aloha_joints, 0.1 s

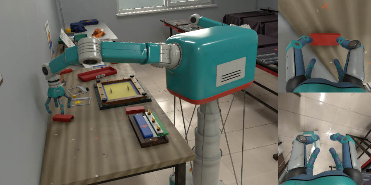R joints 61 57 -38 83 76 -107 170, 526 -364 143, 0 0 -100, -74 -67 0, 43, tips 0 -28 123, 28 0 123, 0 28 123, -28 0 123. L joints 73 101 -102 73 -65 65 -109, 346 699 73, -1 1 -100, 1 -100 -1, 81, tips 0 47 123, 48 0 123, 0 -47 123, -48 0 123. Torso joints 422. Base. Camera -893 932 672, 79 -45 -41, -52 -85 -6
[1.269, 1.763, -1.777, 1.283, -1.132, 1.131, -1.906, 0.64, 0.000, 0.047, 0.123, 0.048, 0.000, 0.123, 0.000, -0.047, 0.123, -0.048, 0.000, 0.123, 1.070, 0.989, -0.661, 1.442, 1.328, -1.871, 2.963, 0.34, 0.000, -0.028, 0.123, 0.028, 0.000, 0.123, 0.000, 0.028, 0.123, -0.028, 0.000, 0.123, 0.422, 0.000, 0.000, 0.000]

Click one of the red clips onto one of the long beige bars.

[1.254, 1.743, -1.780, 1.288, -1.132, 1.105, -1.889, 0.59, 0.000, 0.042, 0.123, 0.043, 0.000, 0.123, 0.000, -0.042, 0.123, -0.043, 0.000, 0.123, 1.070, 0.988, -0.662, 1.441, 1.328, -1.871, 2.962, 0.34, 0.000, -0.028, 0.123, 0.028, 0.000, 0.123, 0.000, 0.028, 0.123, -0.028, 0.000, 0.123, 0.422, 0.000, 0.000, 0.000]
